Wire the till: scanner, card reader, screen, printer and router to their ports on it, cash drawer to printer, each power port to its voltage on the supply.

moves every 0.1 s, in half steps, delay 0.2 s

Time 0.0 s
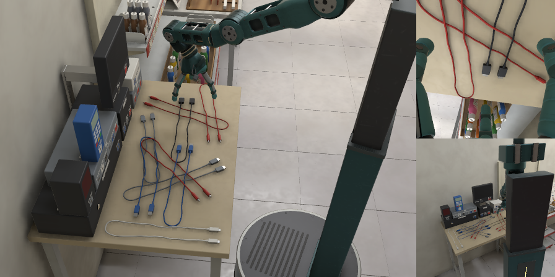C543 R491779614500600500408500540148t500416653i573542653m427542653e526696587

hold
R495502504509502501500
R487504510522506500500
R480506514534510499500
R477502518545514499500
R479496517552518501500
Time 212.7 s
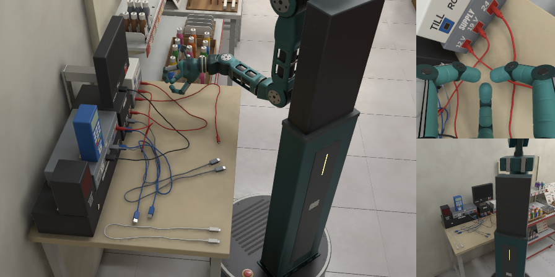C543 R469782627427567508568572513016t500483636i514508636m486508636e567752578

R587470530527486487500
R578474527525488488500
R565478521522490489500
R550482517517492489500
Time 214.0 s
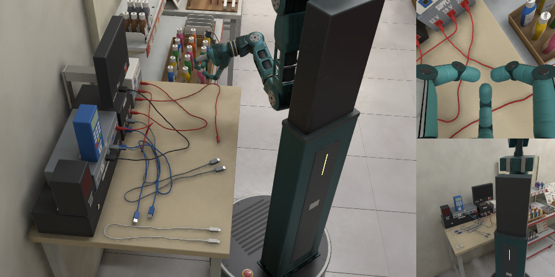C543 R497772636435574519573554542017t500483636i514508637m486508636e568751571

B492500526
B489500535
R501498497500498500500 B486499544
B484499551
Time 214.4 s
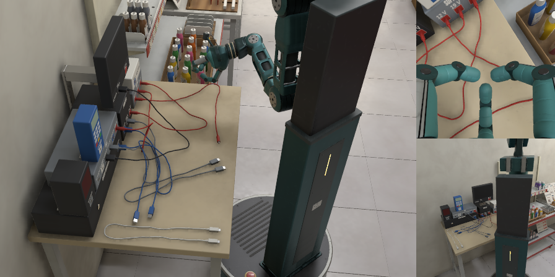C543 R494773630434574515571554545017t500483636i514508637m486508636e568751569

R499500498 B482499557
R499500498 B480499563
B478499570
B476498576
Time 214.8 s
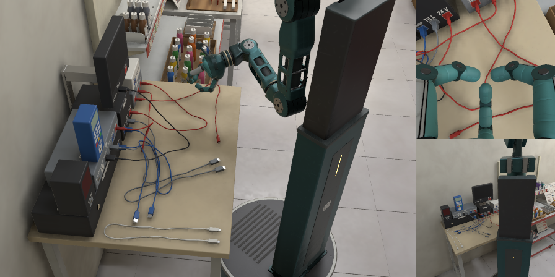C543 R490772612433574505563554556017t500483636i514508637m486508636e571751564

B475498580
B474498582
B473498584
R500500500 B472498586
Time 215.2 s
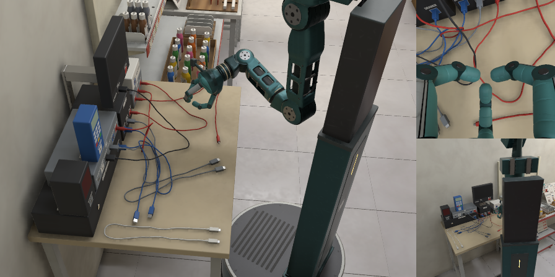C543 R488772584434574490549554569017t500483636i514508637m486508636e578751555

B472498588
B473497588
B473497587
B473497583
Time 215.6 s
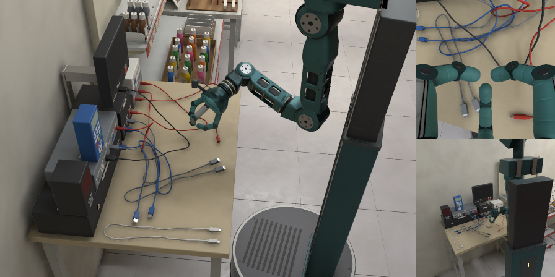C543 R493772553438574474531554579017t500483636i514508637m486508636e588751548

B474498578
B476498574
B478498571
B479498566
